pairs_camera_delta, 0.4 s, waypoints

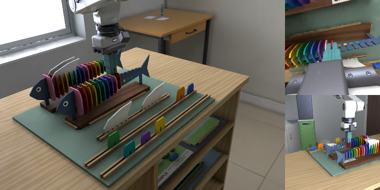R -101 -78 870, 3 88 48, 65 -38 66, 3. Camera 1259, -2 -88 -48

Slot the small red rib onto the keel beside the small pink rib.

position x=+0 y=+11 z=+6 rotation rx=-0.5 ry=+0.1 rz=+0.4 grip=-3
